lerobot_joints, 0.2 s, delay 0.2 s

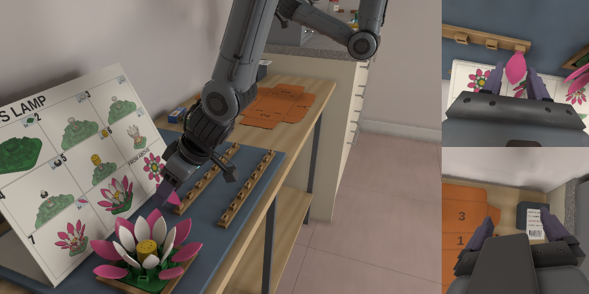R joints -5 3 -1 123 28 -80 -49, 494 -309 208, 60 -11 -79, 27 -90 33, 94. L joints 16 96 -90 102 15 -9 92, 267 583 57, 52 4 -85, -8 100 0, 46. Torso joints 510. Base. Camera -158 1121 512, 43 -78 -46, -88 -48 0
{"right_j1.pos": -4.9, "right_j2.pos": 3.2, "right_j3.pos": -1.1, "right_j4.pos": 123.0, "right_j5.pos": 27.9, "right_j6.pos": -79.8, "right_j7.pos": -49.2, "right_grip.pos": 100, "left_j1.pos": 15.8, "left_j2.pos": 95.6, "left_j3.pos": -89.7, "left_j4.pos": 102.5, "left_j5.pos": 15.3, "left_j6.pos": -9.0, "left_j7.pos": 92.5, "left_grip.pos": 49, "t1.pos": 510.2, "forward.pos": 0.0, "left.pos": 0.0, "turn_left.pos": 0.0}

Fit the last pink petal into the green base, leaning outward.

{"right_j1.pos": -4.9, "right_j2.pos": 3.2, "right_j3.pos": -1.0, "right_j4.pos": 123.0, "right_j5.pos": 27.9, "right_j6.pos": -79.8, "right_j7.pos": -49.2, "right_grip.pos": 100, "left_j1.pos": 21.3, "left_j2.pos": 95.3, "left_j3.pos": -79.6, "left_j4.pos": 101.6, "left_j5.pos": -15.7, "left_j6.pos": -7.2, "left_j7.pos": 97.3, "left_grip.pos": 49, "t1.pos": 510.1, "forward.pos": -0.1, "left.pos": 0.0, "turn_left.pos": 0.0}
